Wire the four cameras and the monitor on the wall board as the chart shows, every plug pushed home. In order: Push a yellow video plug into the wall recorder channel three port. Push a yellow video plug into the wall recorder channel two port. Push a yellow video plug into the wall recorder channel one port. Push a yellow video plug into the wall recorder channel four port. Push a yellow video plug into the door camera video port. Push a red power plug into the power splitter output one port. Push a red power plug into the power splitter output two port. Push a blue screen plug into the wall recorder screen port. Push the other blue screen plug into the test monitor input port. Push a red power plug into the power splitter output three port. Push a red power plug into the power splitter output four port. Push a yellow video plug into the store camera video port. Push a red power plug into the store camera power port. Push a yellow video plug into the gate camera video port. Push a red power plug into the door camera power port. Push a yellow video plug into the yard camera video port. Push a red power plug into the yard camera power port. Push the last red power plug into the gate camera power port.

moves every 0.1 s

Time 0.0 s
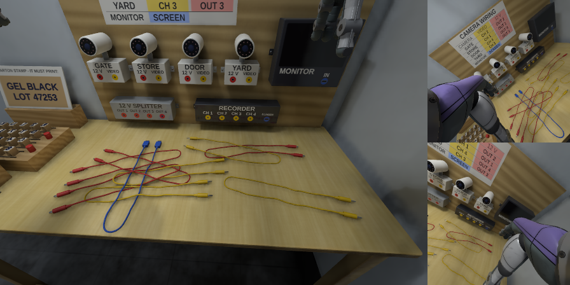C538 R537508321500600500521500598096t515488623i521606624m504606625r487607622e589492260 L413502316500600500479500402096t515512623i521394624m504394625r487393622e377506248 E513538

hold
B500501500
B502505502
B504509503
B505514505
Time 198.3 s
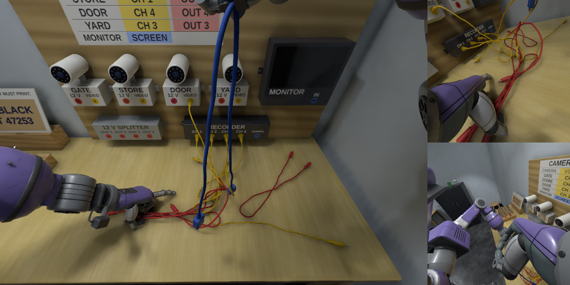C543 R500503287477571433414518548000t518538607i519551608m507545562r490543556e575526296 L449629309512597480443491419052t517473606i526357597m506457574r490460566e389524272 E500543

hold
hold
hold
hold
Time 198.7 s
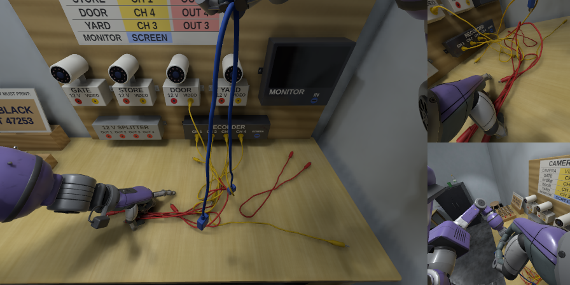C543 R500503287477571433414518548000t518538607i519551608m507545562r490543556e575526296 L449629309512597480443491419052t517473606i526357597m506457574r490460566e389524272 E500543

hold
hold
hold
hold
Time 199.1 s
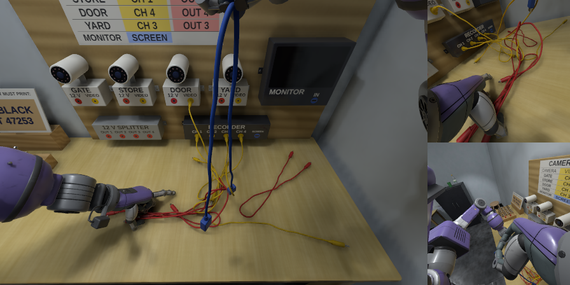C543 R500503287477571433414518548000t518538607i519551608m507545562r490543556e575526296 L449629309512597480443491419052t517473606i526357597m506457574r490460566e389524272 E500543

hold
hold
hold
hold
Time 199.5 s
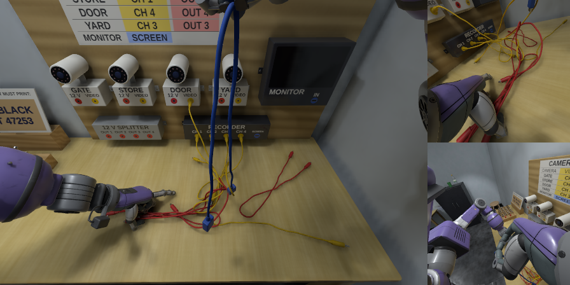C543 R500503287477571433414518548000t518538607i519551608m507545562r490543556e575526296 L449629309512597480443491419052t517473606i526357597m506457574r490460566e389524272 E500543

hold
hold
hold
hold
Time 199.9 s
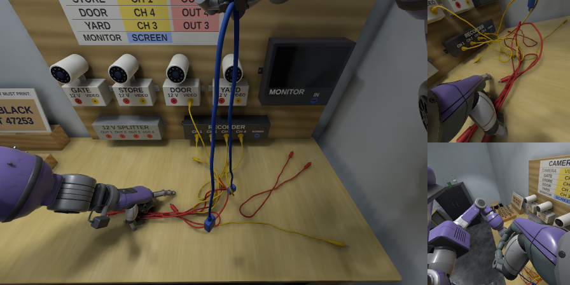C543 R500503287477571433414518548000t518538607i519551608m507545562r490543556e575526296 L449629309512597480443491419052t517473606i526357597m506457574r490460566e389524272 E500543

hold
hold
hold
hold
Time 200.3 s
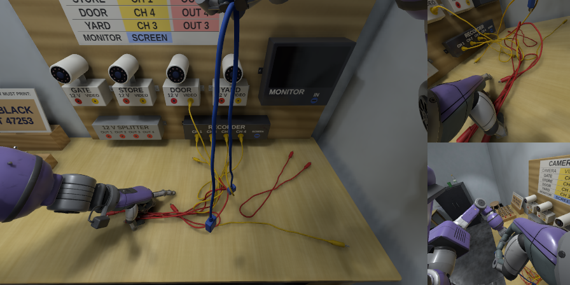C543 R500503287477571433414518548000t518538607i519551608m507545562r490543556e575526296 L449629309512597480443491419052t517473606i526357597m506457574r490460566e389524272 E500543

hold
hold
R502509501500498500500
R505519502500496500500
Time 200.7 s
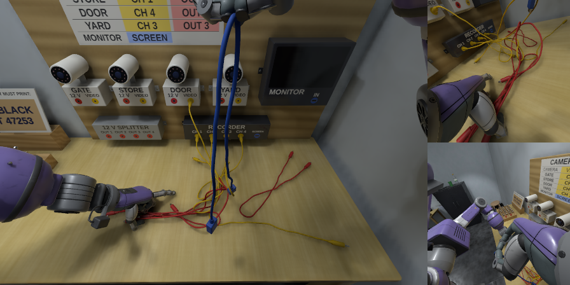C543 R500506287479571433413518546000t518538607i519551608m507545562r490543556e576527296 L449629309512597480443491419052t517473606i526357597m506457574r490460566e389524272 E500543

R507524502500496500500
R507525502500496500500e508518496
R509524502500495500500e509517495
R512522503500494500500e508516495
